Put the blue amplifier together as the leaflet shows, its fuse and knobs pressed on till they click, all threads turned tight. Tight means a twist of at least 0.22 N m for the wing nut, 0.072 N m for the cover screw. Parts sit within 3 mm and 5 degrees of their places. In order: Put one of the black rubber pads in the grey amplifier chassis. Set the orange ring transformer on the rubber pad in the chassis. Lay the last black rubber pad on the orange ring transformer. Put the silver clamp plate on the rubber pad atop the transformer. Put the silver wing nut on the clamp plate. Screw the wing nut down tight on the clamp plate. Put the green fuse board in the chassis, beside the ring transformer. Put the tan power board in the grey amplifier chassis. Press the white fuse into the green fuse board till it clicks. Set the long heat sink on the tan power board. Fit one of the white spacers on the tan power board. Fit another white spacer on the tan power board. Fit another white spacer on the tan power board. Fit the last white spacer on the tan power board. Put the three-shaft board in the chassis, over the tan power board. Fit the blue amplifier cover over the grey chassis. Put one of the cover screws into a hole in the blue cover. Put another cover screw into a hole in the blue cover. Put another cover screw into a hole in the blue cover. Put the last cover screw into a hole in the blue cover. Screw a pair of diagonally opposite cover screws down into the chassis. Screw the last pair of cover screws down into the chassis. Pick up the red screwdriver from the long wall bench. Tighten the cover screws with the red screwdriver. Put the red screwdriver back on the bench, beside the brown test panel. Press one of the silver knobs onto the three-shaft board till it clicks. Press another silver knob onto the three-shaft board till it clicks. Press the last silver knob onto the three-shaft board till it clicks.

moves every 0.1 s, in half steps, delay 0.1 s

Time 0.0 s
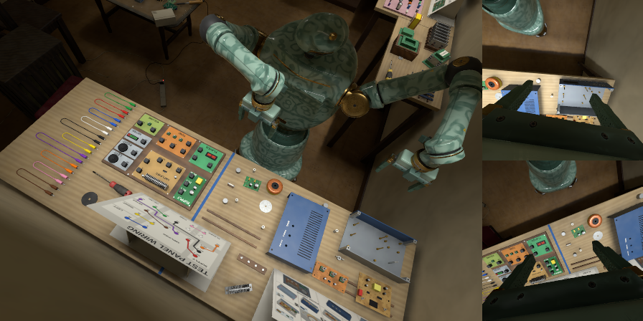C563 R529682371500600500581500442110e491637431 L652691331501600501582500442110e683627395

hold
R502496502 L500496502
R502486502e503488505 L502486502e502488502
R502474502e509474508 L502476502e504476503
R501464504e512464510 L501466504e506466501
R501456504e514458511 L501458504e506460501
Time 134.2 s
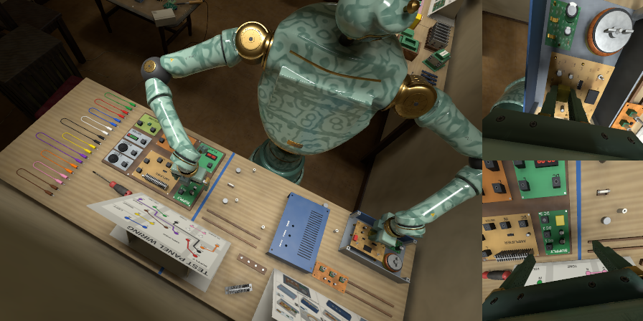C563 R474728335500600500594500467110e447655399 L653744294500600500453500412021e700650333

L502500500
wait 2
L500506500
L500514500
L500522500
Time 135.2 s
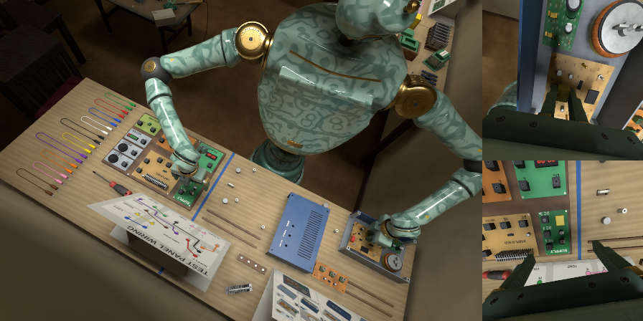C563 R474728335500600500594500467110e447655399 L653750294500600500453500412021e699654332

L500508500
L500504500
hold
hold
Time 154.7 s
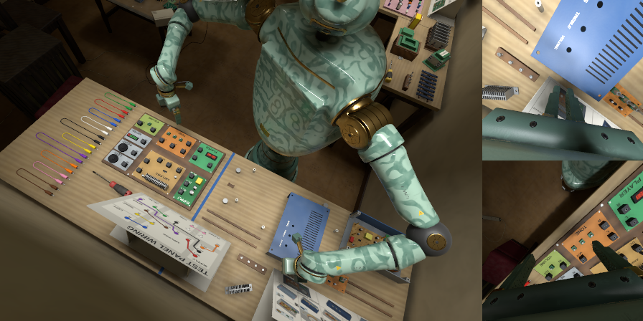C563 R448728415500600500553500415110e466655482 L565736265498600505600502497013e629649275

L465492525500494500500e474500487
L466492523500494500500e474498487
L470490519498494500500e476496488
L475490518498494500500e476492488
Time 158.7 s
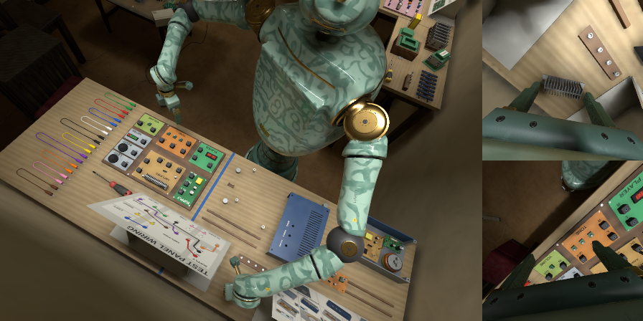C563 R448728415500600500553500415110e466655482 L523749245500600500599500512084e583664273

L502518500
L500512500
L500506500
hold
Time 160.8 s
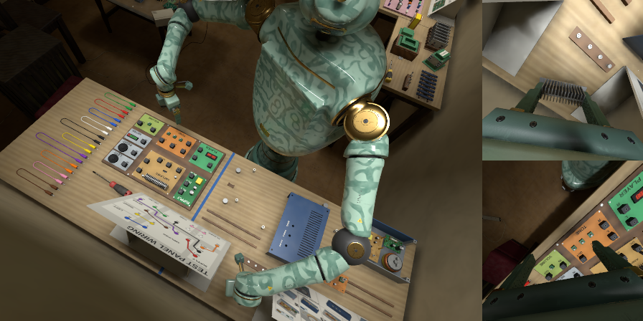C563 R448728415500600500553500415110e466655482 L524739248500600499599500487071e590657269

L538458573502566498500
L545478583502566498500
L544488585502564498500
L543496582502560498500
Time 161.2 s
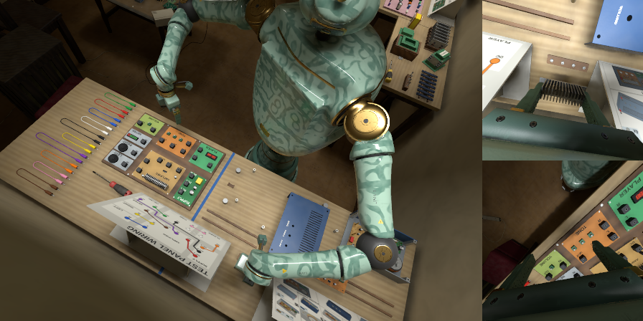C563 R448728415500600500553500415110e466655482 L532731263500600499582500443071e602653268

L538496573502554498500
L531498558502542498500
L522498540500530500500
L512500522500516500500
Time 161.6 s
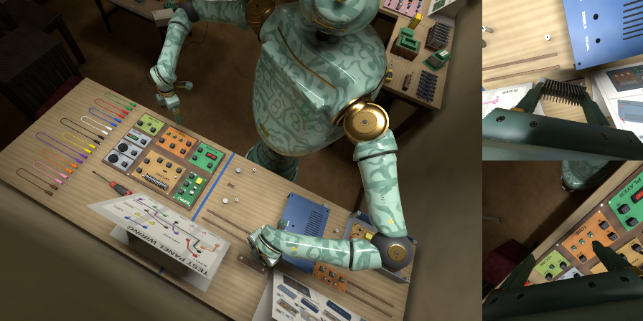C563 R448728415500600500553500415110e466655482 L539730277500600500557500418071e608652268

hold
hold
hold
hold
B498500507
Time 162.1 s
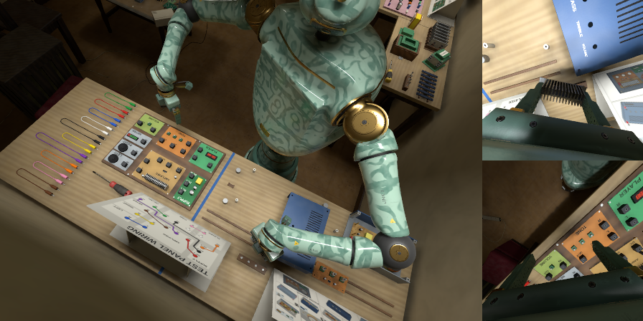C563 R448728415500600500553500415110e466655482 L540730279501600500553500415071e608652268

B494500520
B489500534
B485500547
B482500558
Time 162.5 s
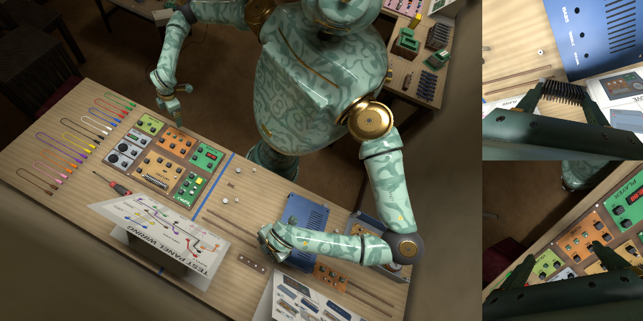C563 R450728408500600500559500419110e463655474 L552730278501600500559500420071e624652274

B480499566
B478499572
B477499574
L502498502 B478500573
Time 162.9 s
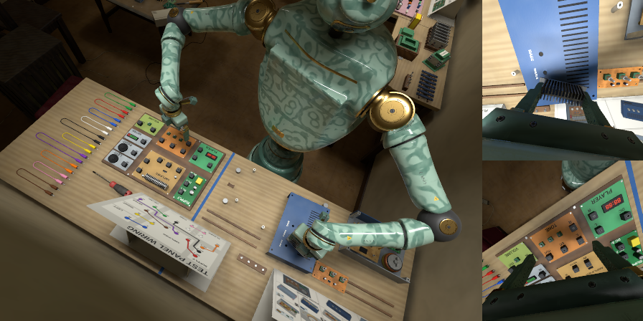C563 R458728388500600500574500433110e457655455 L584730282501600500574500433071e656652293

B479500569
B481500562
B484500552
B487500540
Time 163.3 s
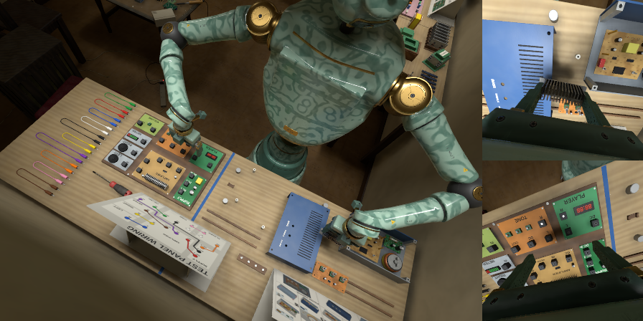C563 R470728371500600500586500449110e456655437 L614730291500600500586500449071e681652315

B492500527
B496500512
hold
hold
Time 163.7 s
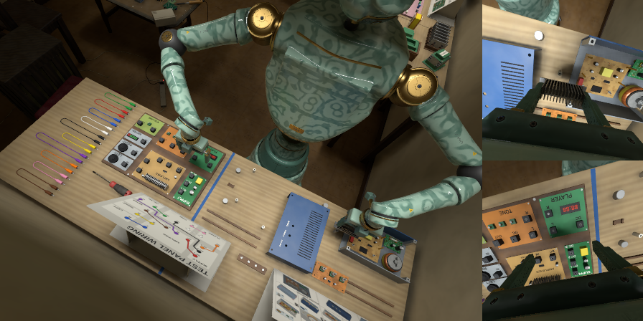C563 R474728366500600500589500455110e456655433 L624730296500600500589500455071e687652321

hold
hold
L518496489
L537494476
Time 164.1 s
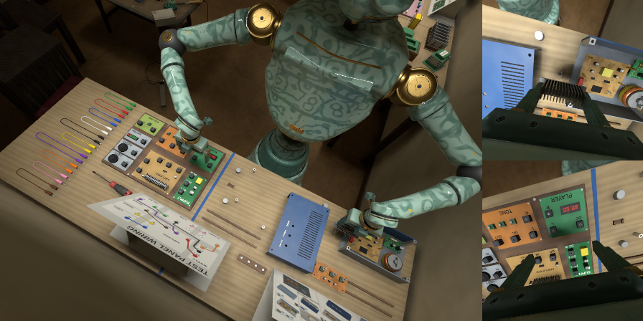C563 R474728366500600500589500455110e456655433 L625730295501600500589500455071e688651322

L557492465
L570490457
L577496450498502500500
L576508450
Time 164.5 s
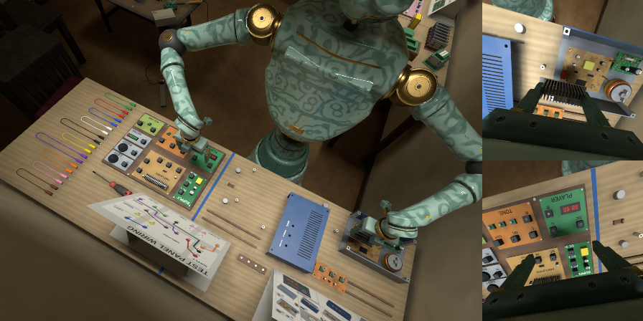C563 R474728366500600500589500455110e456655433 L639729286500600500589500454071e693646325

L555532465
L530552481
L509554493
L502542498
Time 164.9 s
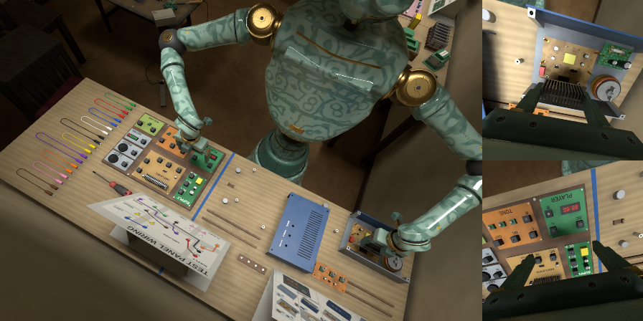C563 R474728366500600500589500454110e456655433 L646738281501600500589500454071e692649325

L500522502
hold
hold
hold
hold
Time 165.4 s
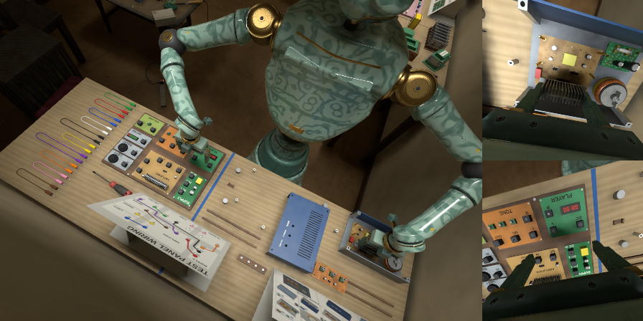C563 R474728366500600500589500455110e456655433 L646741281501600500589499454071e692651325

L500502500502502500500
L498506498504502501500
L498508498
L500510500
L502508502500500498500
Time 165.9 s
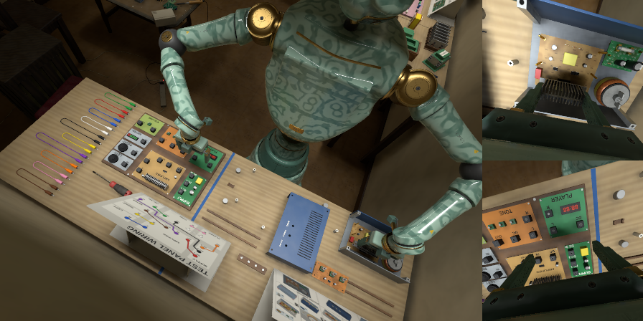C563 R474728366500600500589500455110e456655433 L646743280500600502588501453071e690652325

L500506502
L500506500
L500506500
hold
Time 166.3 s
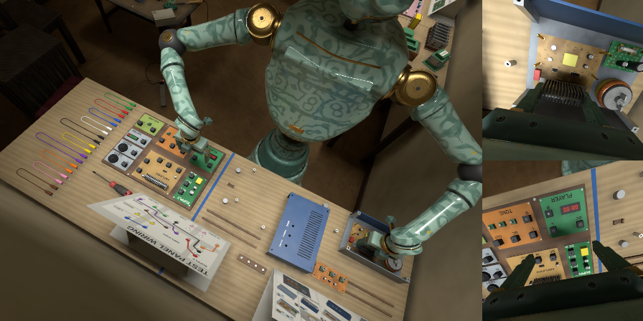C563 R474728366500600500589500455110e456655433 L646744281501600502588500453071e690653324

hold
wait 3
L502498502
hold
hold
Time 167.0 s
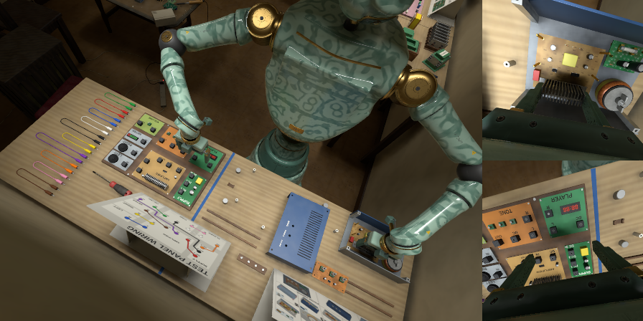C563 R474728366500600500589500455110e456655433 L646745281501600502588500453071e690653324

hold
L500504500
L500508500
L502508500
L502506500
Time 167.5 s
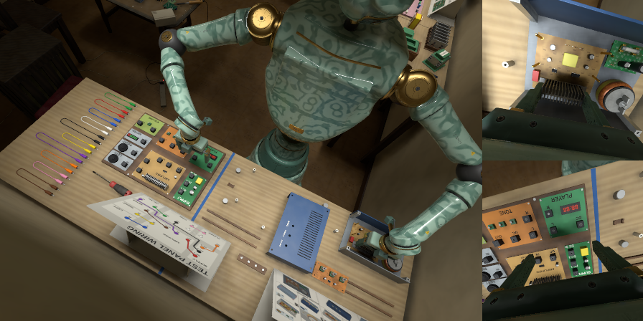C563 R474728366500600500589500455110e456655433 L647746281501600502588500453071e689654324

hold
hold
L500502500500500500511
hold
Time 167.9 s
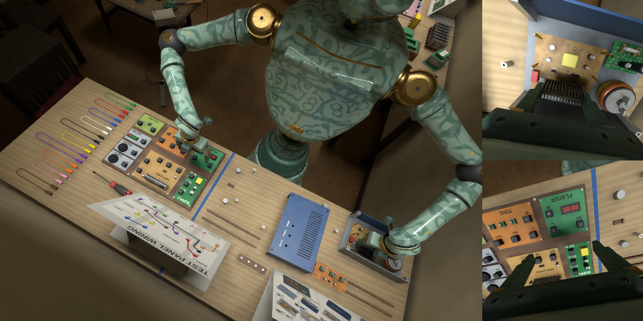C563 R474728366500600500589500455110e456655433 L647746281501600502588500453073e689654324

hold
hold
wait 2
L500486502
L500464502
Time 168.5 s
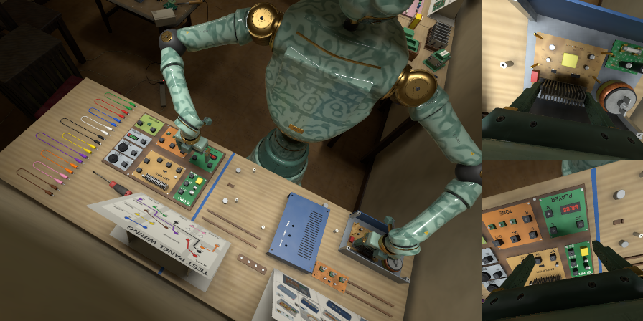C563 R474728366500600500589500455110e456655433 L647746281501600502588500453082e689653324

L490444509500506500500
L474436520500512500500
L453446535500518500500
L434468552500524500500
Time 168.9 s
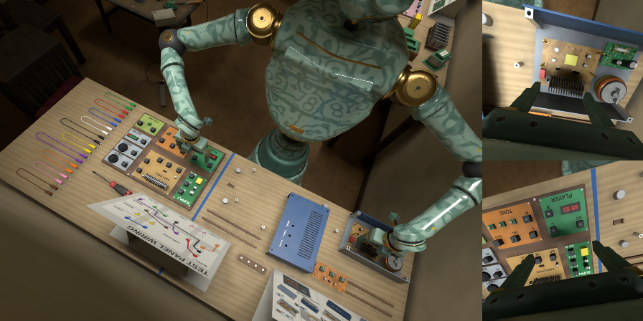C563 R474728366500600500589500455110e456655433 L643735283501600501585500448082e692648325

L422492562500526500500
L420510563500526500500
L434532552500524502500
L458554533500518502500
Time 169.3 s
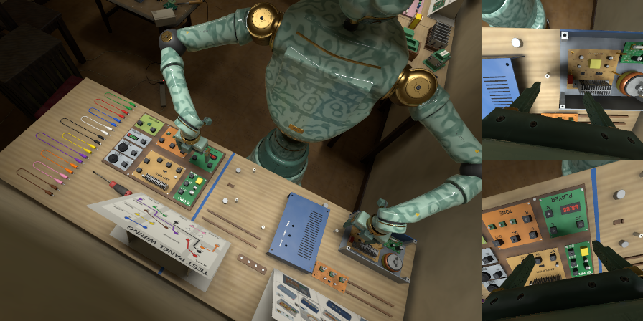C563 R474728366500600500589500454110e456655433 L627734296501600500574499433082e687654323

L481562517500510500500e475530492
L495554507
L498536500
hold
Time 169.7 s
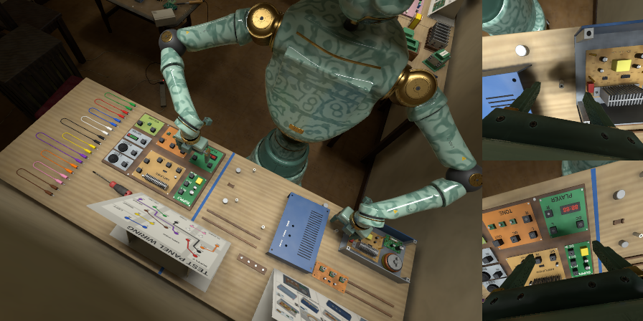C563 R474728366500600500589500455110e456655433 L623746299501600500569499428082e683659322

hold
hold
L498512500500500502460
L496526499500500502460
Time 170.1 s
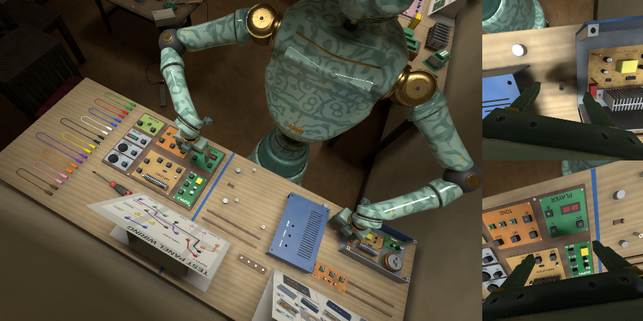C563 R474728366500600500589500455110e456655433 L623747299501600500569500428079e683660322

L498528500498500500460
L500520500
L500516502
L500512502
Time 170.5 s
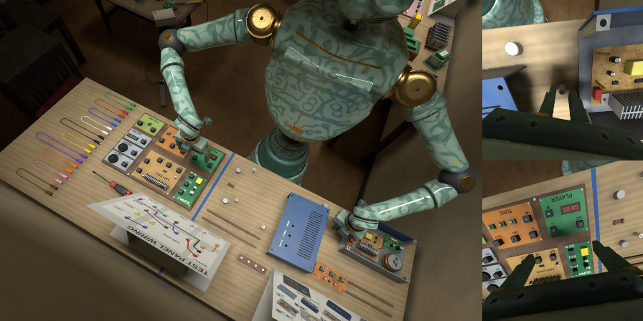C563 R474728366500600500589500455110e456655433 L622753299501600499569499428024e681663322

hold
hold
hold
L500500500500500500476
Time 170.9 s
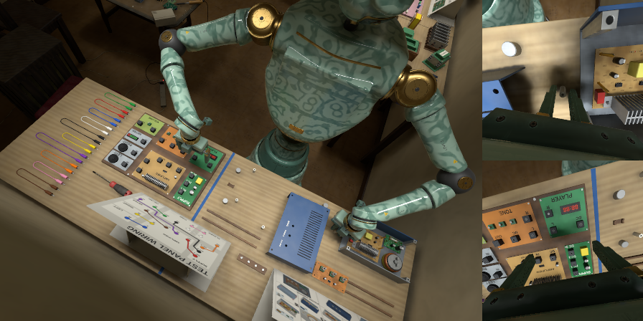C563 R474728366500600500589500455110e456655433 L622754299501600499569499428024e681663322

hold
hold
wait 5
L500494500
L502484500
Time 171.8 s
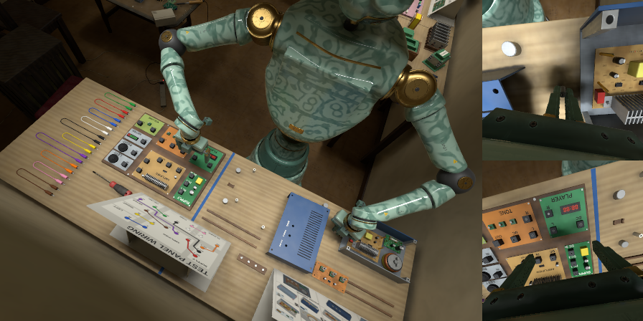C563 R474728366500600500589500455110e456655433 L622754299501600500569499428011e681663322

L502464500
L500442502
L502420500
L507404497
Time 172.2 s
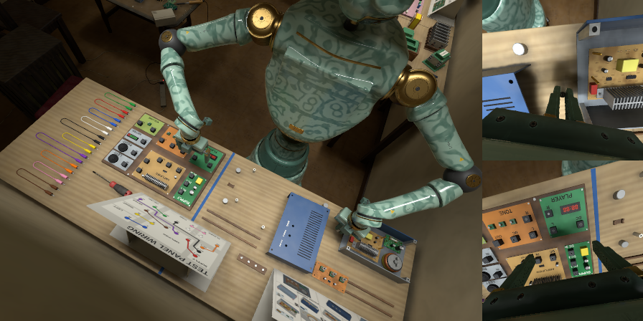C563 R474728366500600500589500455110e456655433 L623742299500600499569499428011e685657322

L528414489
L565442475
L592470463
L600490458
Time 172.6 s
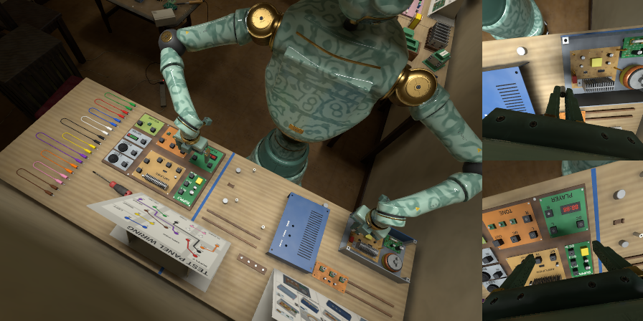C563 R474728366500600500589500455110e456655433 L635729294501600500569499428011e694647326

L600498458
L600500458
L596510462498500500500
L583528465
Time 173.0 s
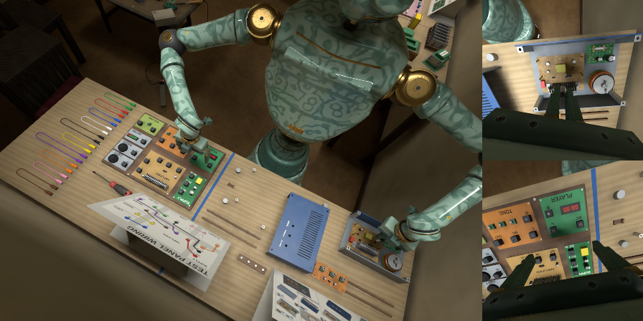C563 R474728366500600500589500455110e456655433 L656730285500600500569500428011e700640331

L557540475
L526544488
L506536499
hold
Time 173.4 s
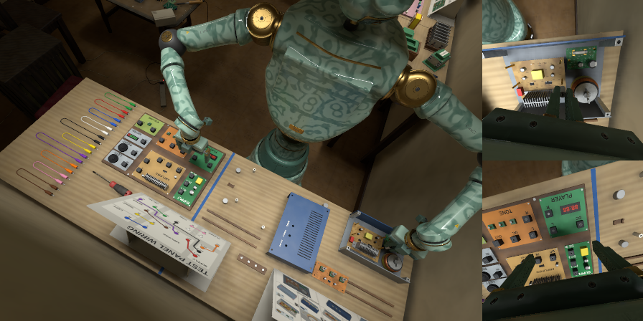C563 R474728366500600500589500455110e456655433 L663738282501600500569499428011e699643331

hold
hold
hold
L498504500
L498506502
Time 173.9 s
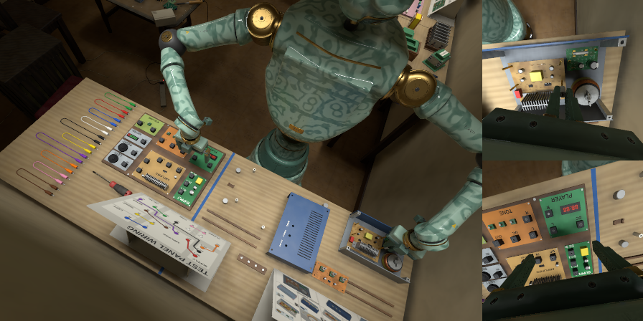C563 R474728366500600500589500455110e456655433 L663739282501600499569499428011e699643331

L500508502
L500508502
L500508500
L502506500
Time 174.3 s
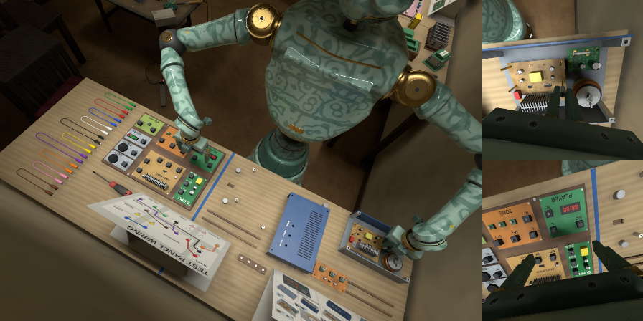C563 R474728366500600500589500455110e456655433 L663741282501600499569499428011e698644331

L502506500
L500506502
L500504502
hold
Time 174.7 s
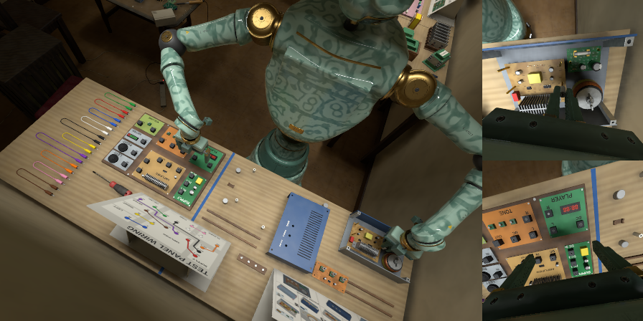C563 R474728366500600500589500455110e456655433 L663742282501600499569499428011e698645330

hold
L500506500502500500500
L500514500
L500522500
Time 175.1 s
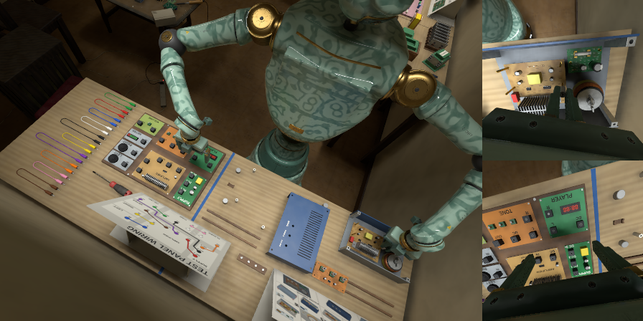C563 R474728366500600500589500455110e456655433 L663744282500600500569500428011e697646330

L500524500
L500520502
L500514500
L500508500
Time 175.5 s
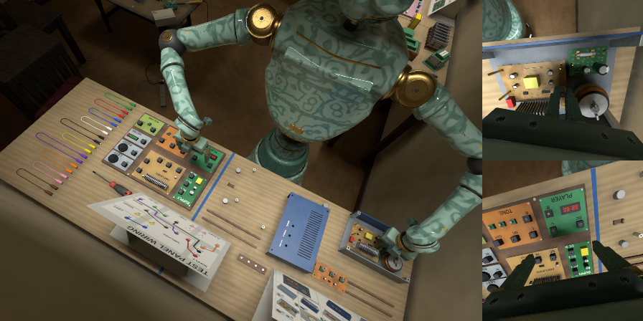C563 R474728366500600500589500455110e456655433 L663748282500600500569500428011e696649329

L500506500
L502504500
hold
hold
L500500502500500500510
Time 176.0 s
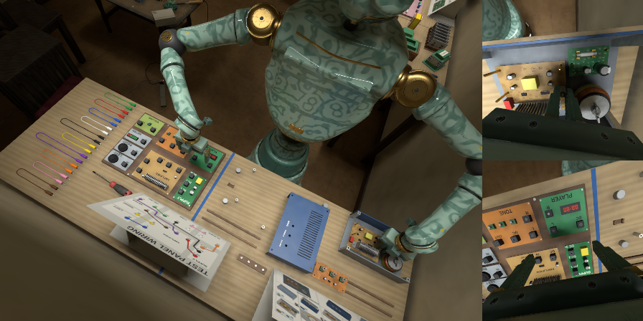C563 R474728366500600500589500455110e456655433 L663749282500600500569500428011e695649329

L500500502500500500508
hold
hold
hold
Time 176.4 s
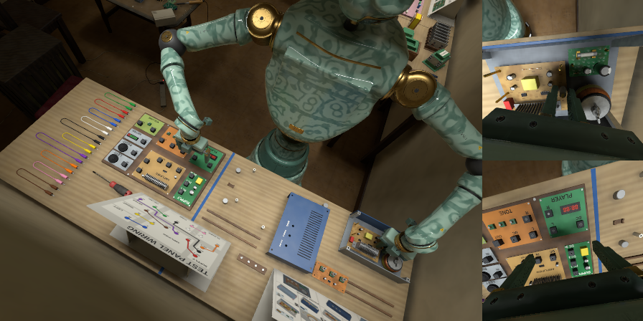C563 R474728366500600500589500455110e456655433 L663749282500600500569500428019e696649329

hold
L500486500
L500462500
L491438503
L473422504500502500500
